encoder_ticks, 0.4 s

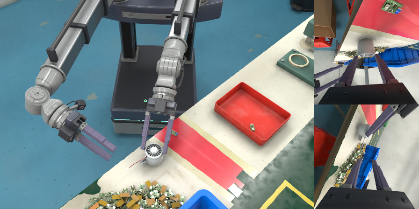R joints 9 158 167 70 -73 -8, 870 -83 100, 43 84 -33, -7 40 91, 34. L joints -10 81 101 -1 -31 1, 826 36 58, 85 -14 -51, 17 99 0, 52. Torso joints 440. Camera 1265 63 803, -63 -3 -78, -5 100 0
2149,158,167,2840,1221,1958,34,1935,81,101,2041,1700,2055,52,440

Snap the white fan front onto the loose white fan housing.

2149,159,167,2840,1221,1959,34,1936,81,101,2041,1699,2055,66,440
